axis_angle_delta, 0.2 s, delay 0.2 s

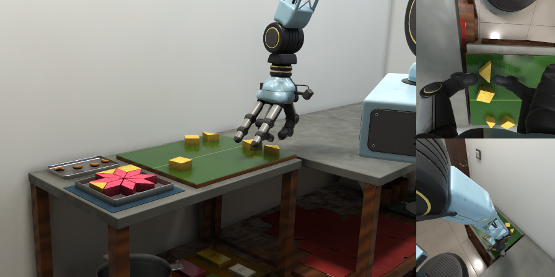R 469 -411 836, 1 3 -100, 37 93 3, 29, tips 0 -28 158, 30 123 158, 0 25 160, -30 125 157. Camera 99 906 1174, 39 -89 -24, -91 -41 2

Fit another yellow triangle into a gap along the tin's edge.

position: 0.3 -0.2 -2.1; gripper: 2.9; thumb: 0.0 0.1 0.0; index: 0.0 0.3 -0.2; middle: 0.0 0.0 0.0; ring: 0.0 0.0 0.1
